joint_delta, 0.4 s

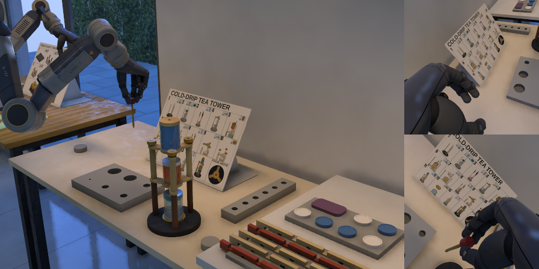R joints 71 33 -38 104 50 -99 -32, 431 -379 368, 0 0 -100, 94 35 0, 9, tips 16 34 124, 24 59 126, 6 58 125, -10 43 56, -22 42 51. L joints 26 33 -14 98 54 -107 -13, 463 158 396, -24 -35 -91, -82 58 0, 32, tips 15 -24 124, 24 -70 125, 6 -70 125, -10 -40 66, -21 -39 60. Torso joints 735. Base. Camera -240 -1643 772, 56 76 -35, 80 -60 -2

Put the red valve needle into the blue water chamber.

R477667570353573472480491t501513496i499493497m500494498r500500500l500500500 L500500500500500500500501i500499500m500501500r500500499l500500500 B500500500
